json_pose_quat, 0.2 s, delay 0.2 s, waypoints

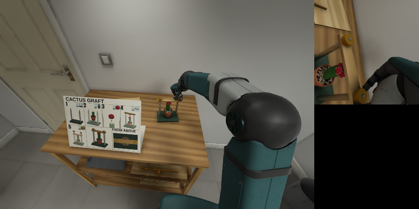R 626 210 180, 20 -25 -95, 71 70 -4, 16, tips 15 24 124, 15 68 125, 6 43 75. Base. Head 14 43. Camera 20 193 674, 71 18 -68, 25 -97 0
{"arm": {"position": [0.626, 0.210, 0.180], "rotation": [0.143, 0.376, 0.912, -0.080], "gripper": 0.016, "thumb": [0.015, 0.024, 0.124], "index": [0.015, 0.068, 0.125], "middle": [0.006, 0.043, 0.075]}, "base": [0.000, 0.000, 0.000], "head": [0.248, 0.752]}

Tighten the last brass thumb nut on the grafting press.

{"arm": {"position": [0.626, 0.210, 0.181], "rotation": [0.142, 0.378, 0.911, -0.078], "gripper": 0.000, "thumb": [0.017, 0.042, 0.120], "index": [0.017, 0.050, 0.121], "middle": [0.006, 0.043, 0.072]}}
